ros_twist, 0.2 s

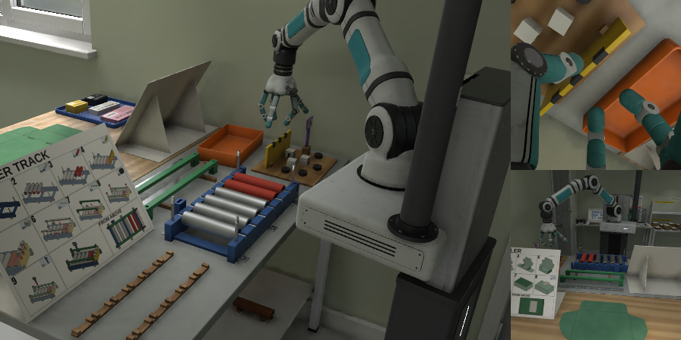R 590 -374 170, -1 3 -100, 100 1 -1, 47, tips 0 -31 147, 113 -36 129, 19 26 147, -18 26 146, -113 -37 129. Base. Camera -289 1046 756, 51 -75 -42, -81 -58 7

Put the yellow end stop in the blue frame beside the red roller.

twist: {linear: {x: 0.064, y: -0.150, z: -0.132}, angular: {x: -0.07, y: 0.00, z: 0.56}}
gripper: {position: 0.047}
thumb: {thumb_x: 0.000, thumb_y: 0.000, thumb_z: 0.000}
index: {index_x: 0.000, index_y: 0.000, index_z: 0.000}
middle: {middle_x: 0.000, middle_y: 0.000, middle_z: 0.000}
ring: {ring_x: 0.000, ring_y: 0.000, ring_z: 0.000}
little: {little_x: 0.000, little_y: 0.000, little_z: 0.000}
cmd_vel: {linear: {x: 0.000, y: 0.000}, angular: {z: 0.00}}
